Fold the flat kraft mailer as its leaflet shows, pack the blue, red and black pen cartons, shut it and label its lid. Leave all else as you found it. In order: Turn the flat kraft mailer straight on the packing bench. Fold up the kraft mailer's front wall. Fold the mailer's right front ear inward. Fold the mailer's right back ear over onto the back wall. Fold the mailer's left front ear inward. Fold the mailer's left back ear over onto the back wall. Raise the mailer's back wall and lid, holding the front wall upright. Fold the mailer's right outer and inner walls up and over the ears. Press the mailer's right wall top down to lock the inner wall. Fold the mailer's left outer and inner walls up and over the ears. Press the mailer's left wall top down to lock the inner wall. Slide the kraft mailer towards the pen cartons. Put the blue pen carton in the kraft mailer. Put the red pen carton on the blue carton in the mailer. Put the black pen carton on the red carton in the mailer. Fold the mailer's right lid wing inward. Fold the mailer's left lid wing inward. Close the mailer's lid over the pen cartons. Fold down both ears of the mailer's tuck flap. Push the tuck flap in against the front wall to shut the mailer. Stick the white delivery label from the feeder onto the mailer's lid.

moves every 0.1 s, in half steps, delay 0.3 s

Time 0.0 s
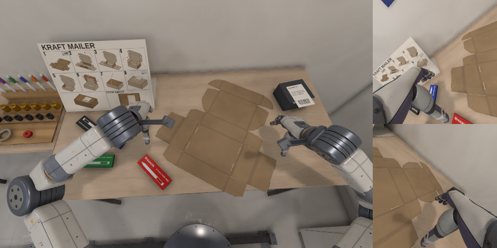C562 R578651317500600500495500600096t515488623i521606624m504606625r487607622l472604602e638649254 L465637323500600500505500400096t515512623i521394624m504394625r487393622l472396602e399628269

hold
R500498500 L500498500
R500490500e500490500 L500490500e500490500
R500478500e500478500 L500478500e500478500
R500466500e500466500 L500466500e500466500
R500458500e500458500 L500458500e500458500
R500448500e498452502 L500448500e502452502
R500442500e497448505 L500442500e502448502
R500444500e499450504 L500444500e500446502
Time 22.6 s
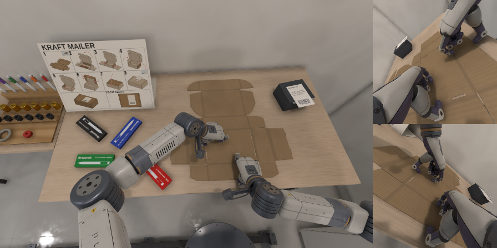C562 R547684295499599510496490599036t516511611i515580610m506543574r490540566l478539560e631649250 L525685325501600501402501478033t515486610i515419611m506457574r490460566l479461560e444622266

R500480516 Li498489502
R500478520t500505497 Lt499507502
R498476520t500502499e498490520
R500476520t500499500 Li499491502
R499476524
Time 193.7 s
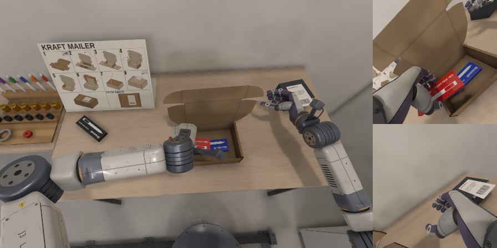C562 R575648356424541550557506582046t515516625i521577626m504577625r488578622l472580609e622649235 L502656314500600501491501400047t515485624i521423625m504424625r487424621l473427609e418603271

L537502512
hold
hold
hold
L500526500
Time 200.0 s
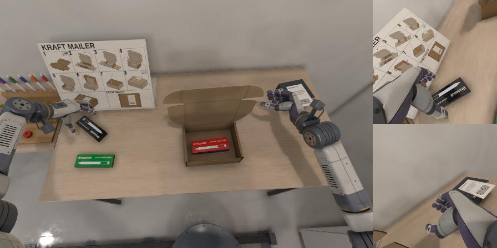C562 R575648356424541550557505582046t515516625i521577626m504577625r488578622l472580609e622649235 L389666343501600501441501419090t515506625i521401626m504401626r487400622l472401605e397598251

L498560498t499493499i500503500m500504500r500504500
L500550500t499499499m500504500r500504500l500504502
L500534500t500499499i500502499m500504499r500503500
L500518500t500498500m500505500
Li500504500m500504500
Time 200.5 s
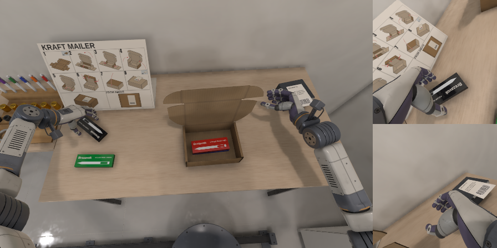C562 R575648356424541550557505582046t515516625i521577626m504577625r488578622l472580610e622649235 L389676342500600501441501419077t515498625i521408626m504406626r487407622l472406608e400604253

Lt500494500
L500500500t501488500i500505501m500503500
Lt500498500i500502500m500501500
Lt500493500i500510500m500511500r500511500l500513501
Lt500490500i500510500m500512500r500512500
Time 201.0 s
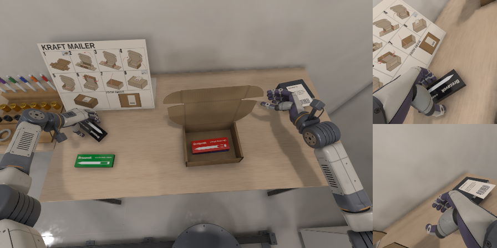C562 R575648356424541550557505582046t515516625i521577626m504577625r488578622l472580609e622649235 L389681342500600502441502419069t515494625i521411625m504411625r487410622l472409609e403606254

Lt500490500i500511500m500512500r500512500l500511500
L500500502t500495500i500512500m500509500r500512500l500509499
Lt500496499i500502499m500501499r500501500l500502500
L502500500500502498500t500488498i500503499m500501499r500501499
Lt500479496i500504498r500501499
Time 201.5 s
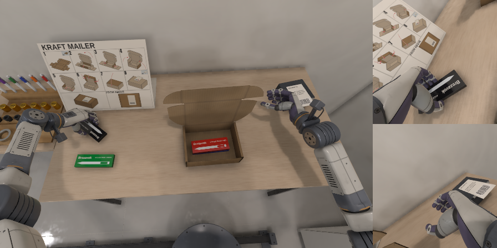C562 R575648356424541550557505582046t515516625i521577626m504577625r488578622l472580610e622649235 L389681343500600502441501419049t515485625i521421626m504421626r487421622l473422610e403606254

L500500500t500482497i500507499m500503499r500502499
L500498500t500482497i500511499m500507499r501502500l500502500
L500496500
L500476500
L500444500e472462481
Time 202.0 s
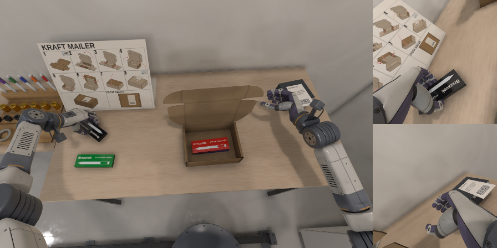C562 R575648356424541550557506582046t515516625i521577626m504577625r488578622l472580610e622649235 L389681343501600502440502420047t516484624i521421625m504421625r487422622l473424610e403606255

L508416497500498502500
L530406487500494500500
L557422475498488500500
L583450463500484500500
L600476457500482500500
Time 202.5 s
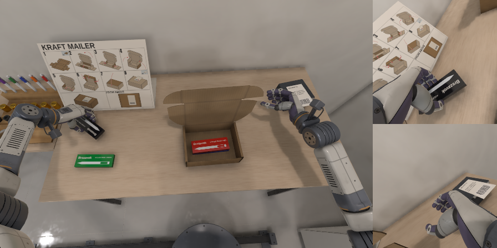C562 R575648356424541550557506582046t515516625i521577626m504577625r488578622l472580610e622649235 L389674343501600502440502420047t516484624i521422626m504422626r488422622l473426610e398600251

L608486454500480498500
L610486455500480498500e480468461
L610486455500480498500
L608486454500480498500
L606488456498478498500
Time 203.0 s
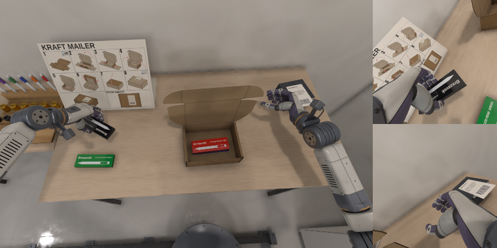C562 R575648356424541550557505582046t515516625i521577626m504577625r488578622l472580610e622649235 L408660334499600501452501413047t516484624i521422626m504422626r488422622l473426610e388591235

L606488456498478498500
L606490456498480498500
L608490458500480498500
L609490465500480500500
L610492473500480500500
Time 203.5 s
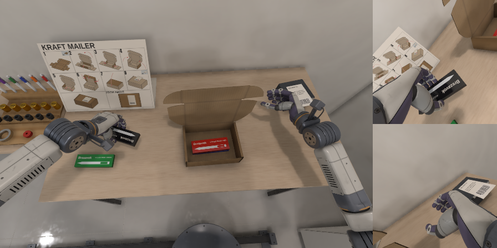C562 R575648356424541550557505582046t515516625i521577626m504577625r488578622l472580610e622649235 L435657323500600501467501405047t516484624i521422626m504422626r488422622l473426610e386587231

L611496483500482500500e537522575
L616502492500484500500e550526588
L614504503500486500500e563530596
L616506508498486500500e577534600
L615506512500486500500t499482497m501506498e585532597
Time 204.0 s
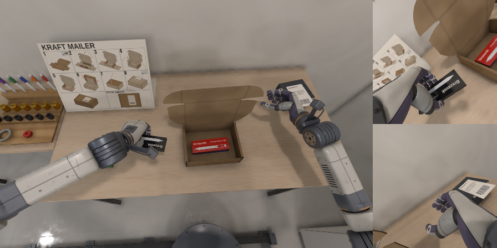C562 R575648356424541550557505582046t515516625i521577626m504577625r488578622l472580610e622649235 L462655315500600502483502401047t516484624i521422626m504422626r488422622l473426610e391591242

L613506513500488500500e592530589
L613506513500488500500e599528582
L613506513500488500500e606528575
L615506512500486500500e613526568
L611508511500488500500e612524556
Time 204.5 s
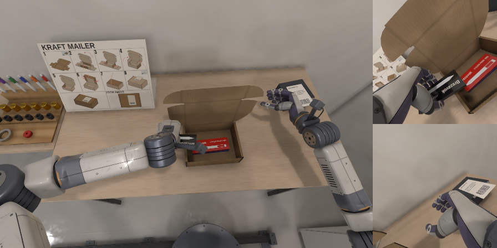C562 R575648356424541550557506582046t515516625i521577626m504577625r488578622l472580610e622649235 L490656317500600502495502400047t515484624i521422626m504422625r488422622l473426610e409599265

L602506510500488500500e605518545
L576504507502492500500
L538500502
L510498501
hold
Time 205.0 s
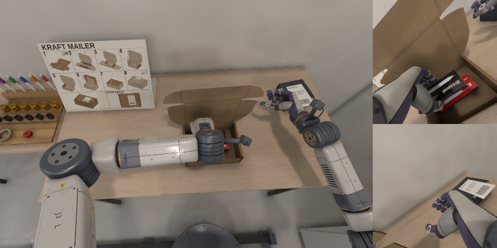C562 R576648356424541550557506582046t515516625i521577626m504577625r488578622l472580610e622649235 L517658320500600501506501400047t515484624i521423626m504422625r488422622l473426610e436605280

hold
L500536502
L498570502
L498582500498498500500
L498564500e505526491
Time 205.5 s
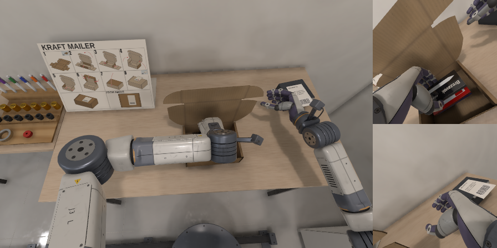C562 R575648356424541550557505582046t515516625i521577626m504577625r488578622l472580610e622649235 L522658320500600502508502400047t515484624i521423626m504422625r488422622l473426610e441606282

L500538498
L500516498
hold
hold
L498500500t501478496i499512498m500507499r499503499
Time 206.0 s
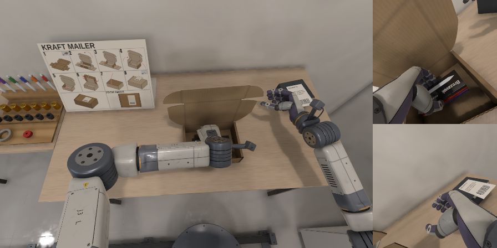C562 R575648356424541550557505582046t515516625i521577626m504577625r488578622l472580610e622649235 L521673321500600501508501400047t515484624i521423626m504422625r488422622l473426610e442612280

L498506500t502468492i499517497m500510498r499504499
L500510500t503467491i499518496
L500514500t503466490i500519496m500512497l500502500
L500516500
L500516500
hold
